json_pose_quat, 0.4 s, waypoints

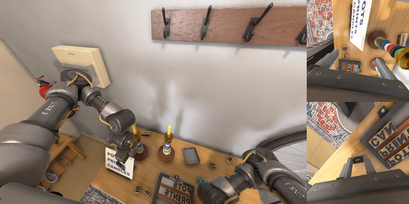R 187 -230 72, -1 1 -100, 66 75 0, 33. L 353 164 231, 0 0 -100, 97 -25 0, 110. Base. Camera 154 -19 826, 74 16 -66, 19 -98 -2
{"right": {"position": [0.187, -0.230, 0.072], "rotation": [0.005, -0.353, -0.936, -0.002], "gripper": 0.033}, "left": {"position": [0.353, 0.164, 0.231], "rotation": [0.001, 0.792, 0.611, -0.001], "gripper": 0.110}, "base": [0.000, 0.000, 0.000]}

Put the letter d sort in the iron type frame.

{"right": {"position": [0.207, -0.153, 0.090], "rotation": [-0.004, -0.597, -0.803, 0.007], "gripper": 0.000}, "left": {"position": [0.353, 0.165, 0.231], "rotation": [0.002, 0.792, 0.611, -0.002]}}
